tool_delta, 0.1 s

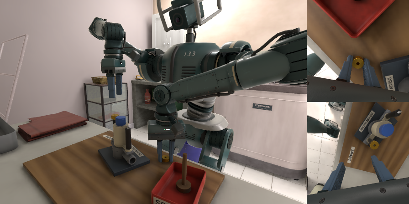R -138 106 605, -1 100 -1, -15 -1 -99, 60. L 38 296 484, 0 100 1, -100 0 -6, 23. Base. Camera 1125, 0 23 97, 100 0 0

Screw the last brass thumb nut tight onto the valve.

R491463490501500500510 L501505478500500491477 B500500500
